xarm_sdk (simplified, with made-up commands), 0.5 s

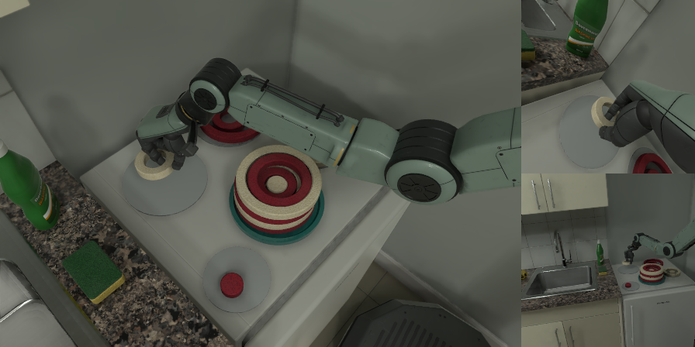R 799 168 931, -3 -1 -100, 96 28 -4, 3, tips 19 41 148, 21 75 150, 9 52 82, -13 49 72. Base. Camera 358 485 1614, 32 -49 -81, -81 -59 3
arm.set_servo_cartesian([798.7, 167.6, 930.6, -177.9, 0.1, 106.1])
arm.set_gripper_position(24)
arm.move_thumb(19.4, 41.4, 148.3)
arm.move_index(20.8, 75.4, 149.7)
arm.move_middle(8.5, 52.1, 81.7)
arm.move_ring(-13.5, 48.8, 72.4)
base.move(0.0, 0.0, 0.0)

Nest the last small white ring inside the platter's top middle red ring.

arm.set_servo_cartesian([725.9, 137.2, 992.0, -175.8, 0.4, 105.3])
arm.set_gripper_position(0)
arm.move_thumb(20.2, 45.1, 147.4)
arm.move_index(21.7, 72.2, 149.0)
arm.move_middle(8.5, 52.3, 80.1)
arm.move_ring(-13.5, 49.5, 71.1)
